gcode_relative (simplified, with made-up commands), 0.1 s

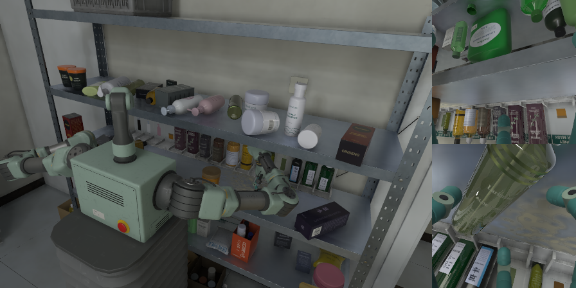R 572 -346 1045, 23 -30 -92, 52 84 -14, 97, tips 0 -57 147, 49 28 146, -49 28 147. L 326 394 1026, 46 -24 -85, 2 96 -27, 142, tips 0 82 147, 71 -41 147, -71 -41 147. Base. Camera -487 -551 1766, 81 39 -44, 45 -89 5

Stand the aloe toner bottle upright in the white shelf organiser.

T1 G91 G1 X-2.8 Y-0.3 Z-2.4 A0.6 B0.8 C-1.1 S97.7
